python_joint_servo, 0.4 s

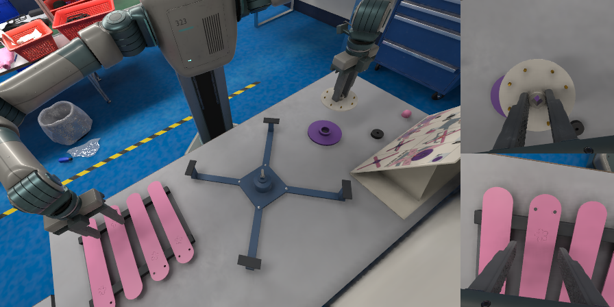R joints 78 74 -84 102 -94 86 -161, 534 -512 57, 0 0 -100, -16 99 0, 67. L joints 112 69 -113 127 -85 83 -119, 463 368 133, 0 1 -100, -8 100 1, 27. Torso joints 658. Base. Camera 887 -167 680, -56 13 -82, 39 91 -12
right.servo_j([1.369, 1.284, -1.468, 1.777, -1.647, 1.494, -2.805])
right.gripper.move(0.067)
left.servo_j([1.949, 1.197, -1.972, 2.209, -1.492, 1.457, -2.077])
left.gripper.move(0.027)
torso.move(0.658)
base.move(0.000, 0.000, 0.000)

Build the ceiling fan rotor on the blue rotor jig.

right.servo_j([1.369, 1.285, -1.468, 1.778, -1.647, 1.492, -2.805])
left.servo_j([1.919, 0.873, -1.925, 2.139, -1.427, 1.382, -1.741])
left.gripper.move(0.000)
